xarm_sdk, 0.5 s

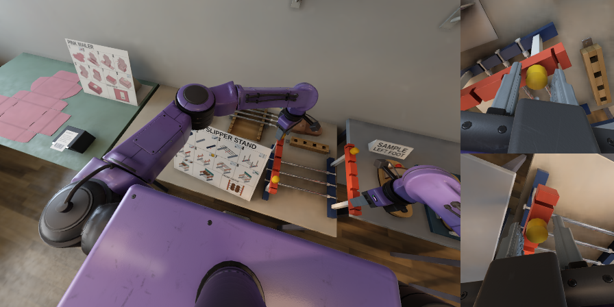R 340 -396 192, 0 0 -100, -52 86 0, 40. L 541 -89 192, 0 0 -100, 81 -59 0, 40. Base. Head 17 63. Camera 110 18 752, 43 13 -89, 30 -96 0
right.set_servo_cartesian([340.4, -396.1, 191.8, -180.0, 0.0, -148.8])
right.set_gripper_position(359)
left.set_servo_cartesian([540.9, -88.7, 191.8, -179.9, 0.2, 53.8])
left.set_gripper_position(360)
base.move(0.0, 0.0, 0.0)
head.move(17.2, 63.1)

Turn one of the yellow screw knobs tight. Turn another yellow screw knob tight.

right.set_servo_cartesian([340.5, -395.8, 191.5, -180.0, 0.0, -148.8])
right.set_gripper_position(151)
left.set_servo_cartesian([541.0, -88.9, 191.7, -180.0, 0.2, 53.8])
left.set_gripper_position(152)
base.move(-0.1, 0.0, 0.0)
head.move(17.0, 63.0)
